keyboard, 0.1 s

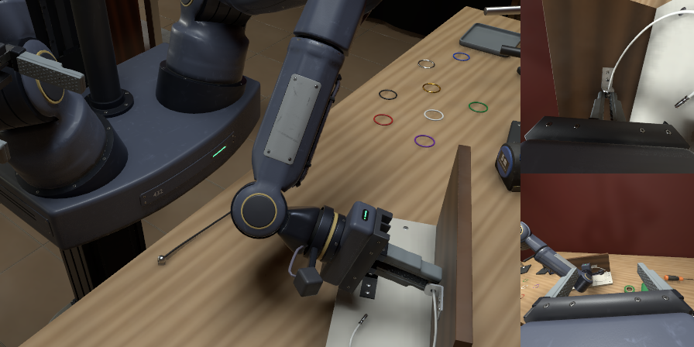R -214 308 465, 93 14 -34, -35 2 -94, 110. L 205 552 468, 93 29 -25, -28 96 7, 10. Camera 1439, 0 64 77, 100 0 0

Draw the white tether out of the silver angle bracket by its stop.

L> d1 r2 w7 x9
